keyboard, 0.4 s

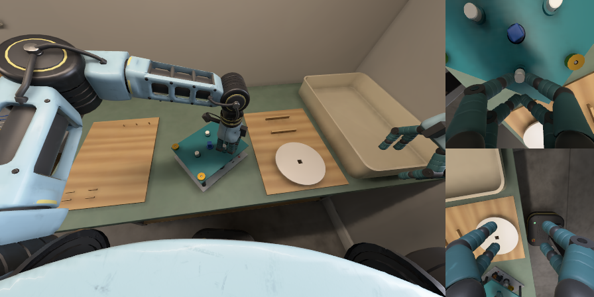R 431 312 173, 1 100 0, -3 0 -100, 63, tips 19 -40 131, 19 40 131, -19 40 131, -19 -40 131. L 22 435 291, 0 100 0, 42 0 91, 11, tips 19 13 130, 19 -14 131, -19 -4 131, -19 7 131. Base. Camera 1351, 0 84 55, 100 0 0

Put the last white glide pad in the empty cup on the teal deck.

L> d1 f5 w1 x11
